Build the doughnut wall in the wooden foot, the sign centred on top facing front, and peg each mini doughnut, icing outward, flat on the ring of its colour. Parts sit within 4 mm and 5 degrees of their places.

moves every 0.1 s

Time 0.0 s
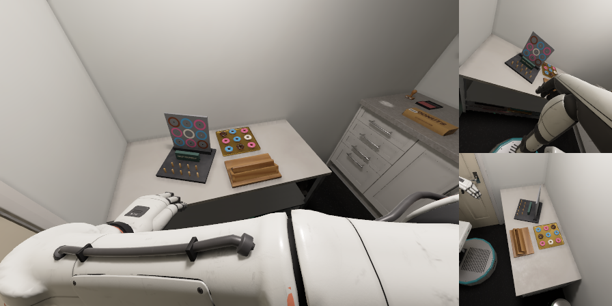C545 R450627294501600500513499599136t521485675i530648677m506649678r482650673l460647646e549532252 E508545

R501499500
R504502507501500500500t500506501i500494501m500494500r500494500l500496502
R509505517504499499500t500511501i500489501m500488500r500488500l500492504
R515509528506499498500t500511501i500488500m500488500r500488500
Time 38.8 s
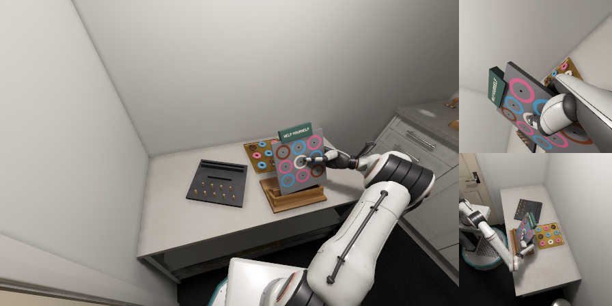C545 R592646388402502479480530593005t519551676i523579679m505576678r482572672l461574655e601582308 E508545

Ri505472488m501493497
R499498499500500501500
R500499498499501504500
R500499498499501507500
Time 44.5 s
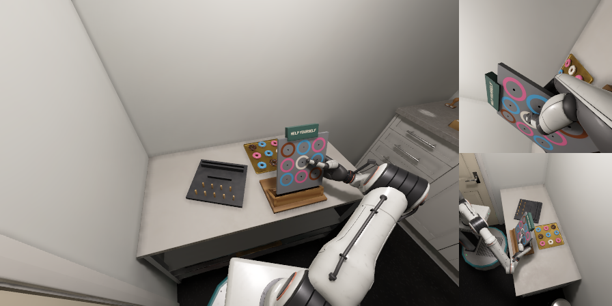C545 R594648384405472487480524595004t528552676i532579679m505575677r482571672l461574655e605591309 E508545

hold
hold
R497499501
R496500503499499499500
R496501504499499498500
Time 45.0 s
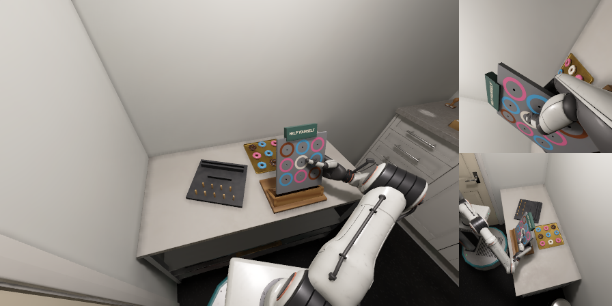C545 R593649385405473486479525594004t528552676i532579679m505575677r482571672l461574655e605591309 E508545

R497501504
R496501504499500499500
R496501504499500498500
R495503502499499497500
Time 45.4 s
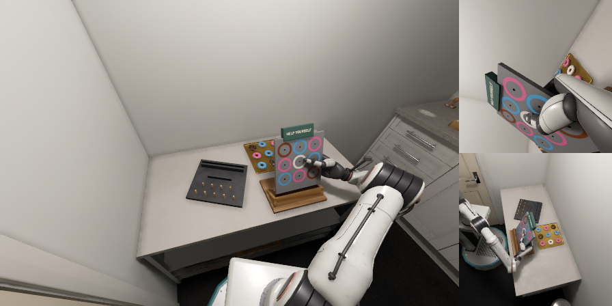C545 R592650387404476485479527594004t528552676i532579679m505575677r482571672l461574655e604592310 E508545

R494505501499498497500
R494505500499499497500
R495505499500499498500
R496504498500499499500t496535484i496473488r501496498
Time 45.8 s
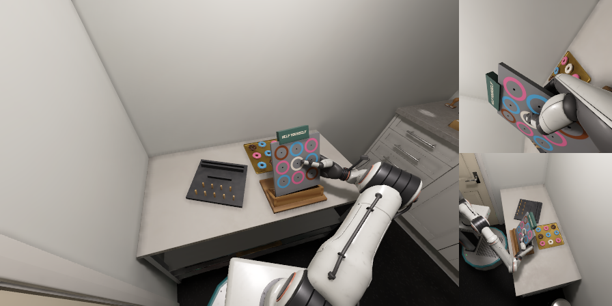C545 R590653387403480483478529593004t528552676i532579679m505575677r482570672l461574655e604592311 E508545

R496503498499500500500
R494500497
R493499496
R497501497500501502500
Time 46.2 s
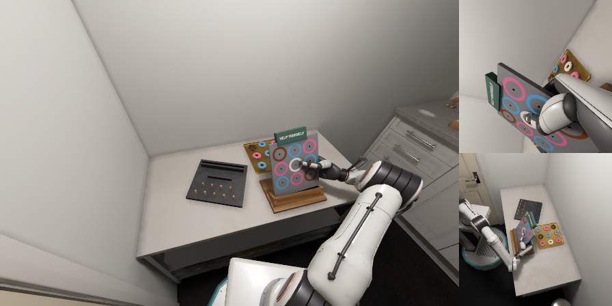C545 R588654386403480484478530593004t528551676i533579679m506575677r483570672l461574655e603591311 E508545

R502503497499502503500
R504505497499502504500
R506506496499502505500i495472487m501494497r501497499
R506508496499502504500
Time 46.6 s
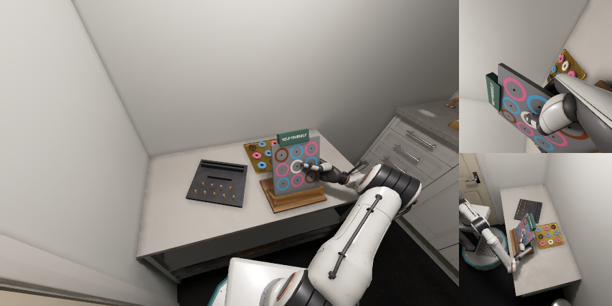C545 R591657386404475486479531593005t524551676i526579679m506576677r483571672l461574655e605594311 E508545

R505509495498502502500i498474488
R503507495i504478492
R502506495t502536485i503477491
R500506496i499475489
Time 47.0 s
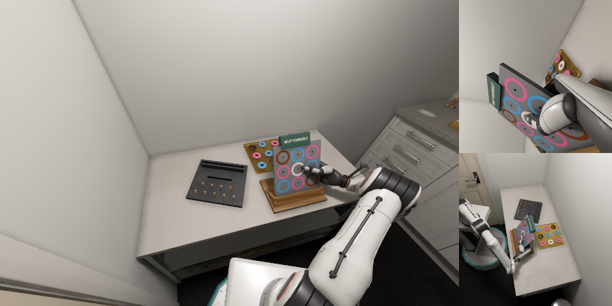C545 R593660384404475487479531593005t525552676i529580679m506576677r483571672l461574656e606597310 E508545

R499505496
hold
Ri502476491
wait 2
Ri501474489
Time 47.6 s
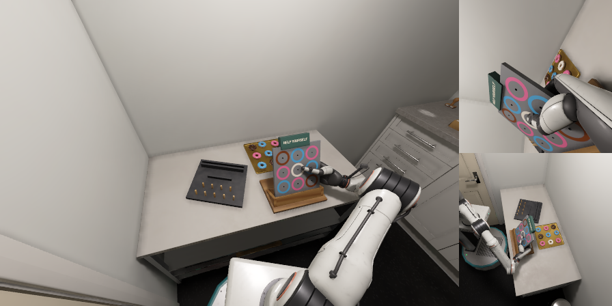C545 R593661384404476487480531593005t525552676i528580679m506576677r483571672l461574656e607597310 E508545

hold
hold
R499502497497501502500t499524491i498482493m500496498r500498499
Rt499506498i498496499m500499500r500499500
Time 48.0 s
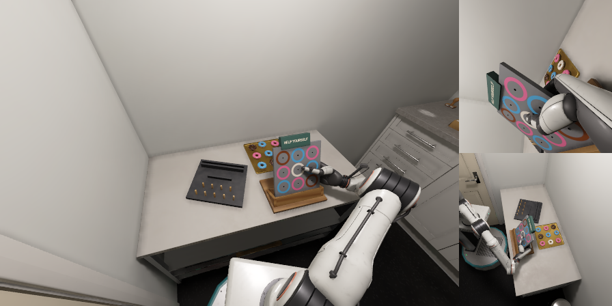C545 R593661384404477486479532593005t526551676i530580679m506576677r483571672l461574656e607597310 E508545

Rt499500500i499501500m500501500r500501500l500501500
Rt499499500i500502500m500502500r500502500l500502500
Rt499499500i500502500m500502500r500502500l500503500
Rt499498500i500501500m500502500r500503500l500503500
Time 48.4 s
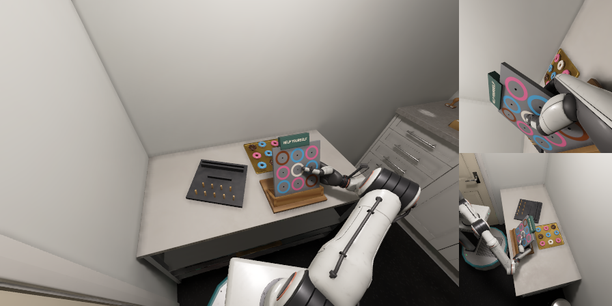C545 R593661384404477486479531593011t526549676i530584680m506579678r483574673l461577655e607597310 E508545

Rt499494500i500507499m500508500r501504498l500508500
Rt498489500i500514499m500512499r500513500l500518500
R498502497t497485500i500517498m500517500r500518500
Ri500510498m500514500l499515500
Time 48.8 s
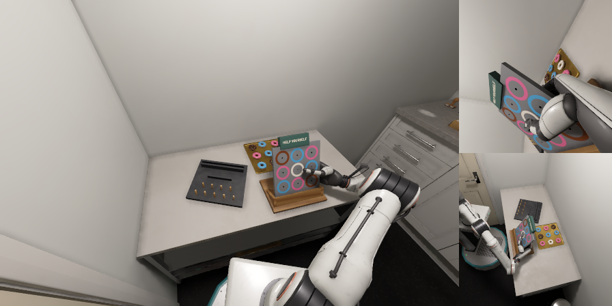C545 R593661384404476486479531593040t523536676i530599678m506595677r483590672l462595656e607598310 E508545

Rt498495500i500503499r499513501l499510499
Rr499509501
Rl500503500
hold
hold
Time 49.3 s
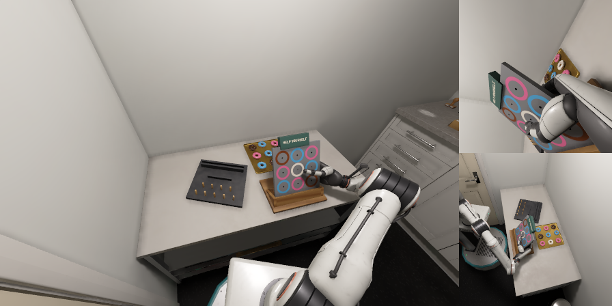C545 R593661384404476486479531593046t522533676i530600678m506600677r482600673l461604655e607598310 E508545

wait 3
R502502498
R514502501
R528501505499504501500
R541499507500508497500
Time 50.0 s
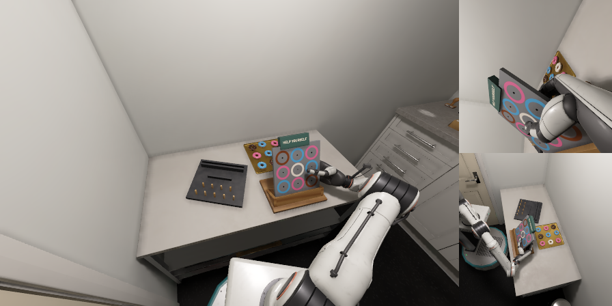C545 R599662386404476488480532593046t522533676i530600678m506600677r482600673l461603655e609602310 E508545

R547497506501512494500
R545496505501515492500
R540495502502517491500
R537490494502518490500
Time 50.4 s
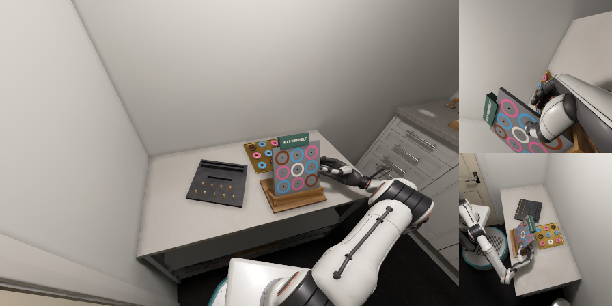C545 R618661389401486507502531595046t522533676i530600678m506600677r482600673l461603655e614601303 E508545

R533486485501517490500
R526482478501514491500
R519482475501511493500
R513485478501508495500
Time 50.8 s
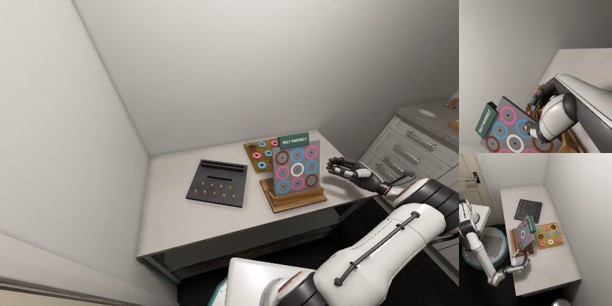C545 R630656382404498528526527593046t522533676i530600678m506600677r482600673l461603655e614586293 E508545

R509489483501505496500
R505492489501503498500
R503494493501502499500
R500497496
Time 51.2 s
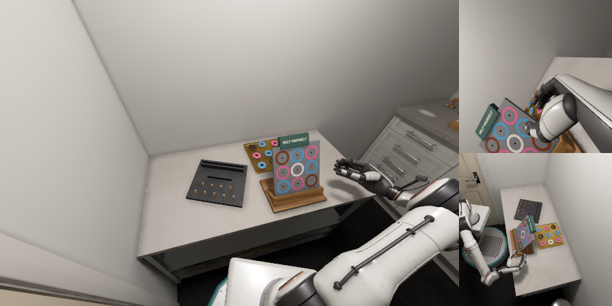C545 R634653378406501534533525591046t522533676i530600678m506600677r482600673l461603655e614580289 E508545

hold
hold
hold
Rt500498501i500504502m500501501
Rt499486503i501517504m500510503r501489494l501496499
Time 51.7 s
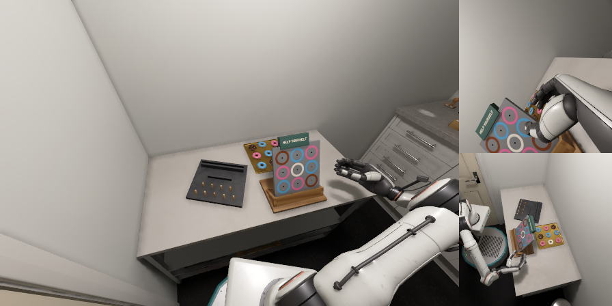C545 R634652377406501534533525591050t521531677i530604679m506601678r482600673l461603655e614580289 E508545

Rt500470503i502529503m501527503r502467475l505474490
Rt501465500i503538498m502539501r503457445l508457468
Rt500467495i503526496m503533498r503473436l507461444
Ri502516496m502521497r501494458l502481447
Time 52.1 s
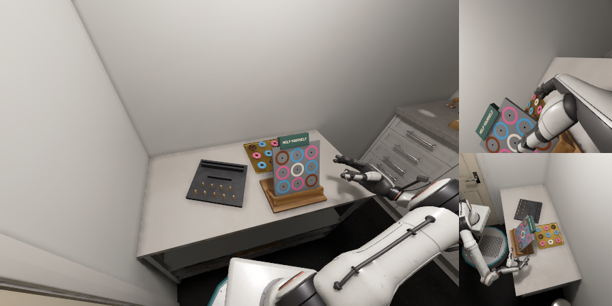C545 R634652377406501534533525591131t522490677i533641679m509643679r486555606l469554606e614580289 E508545

Rr500502481
Rr500501494l500501488
Rl500501496
Rr500500497l501500497
